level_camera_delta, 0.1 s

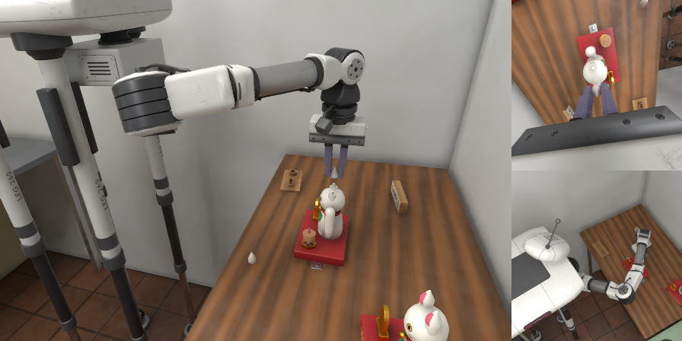R 161 348 642, 1 100 -1, -95 1 31, 17. Base. Camera 531, -2 47 88, 100 4 0

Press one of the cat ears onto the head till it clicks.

R500506500500501500484 B500500500
